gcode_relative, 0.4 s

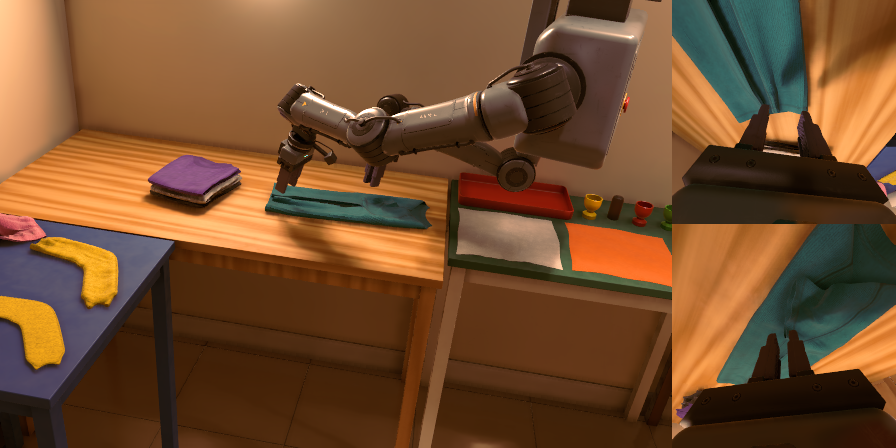R 478 -128 878, 13 13 -98, -92 39 -7, 16. L 658 28 879, 29 -4 -96, 6 100 -2, 42. Base. Camera -111 1430 1628, 35 -81 -47, -90 -44 7

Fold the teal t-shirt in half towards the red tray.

T1 G91 G1 X49.2 Y6.4 Z3.2 A0.2 B-2.3 C10.2 S23.0
T2 G91 G1 X-1.3 Y2.3 Z-1.6 A2.7 B0.8 C-16.4 S41.7
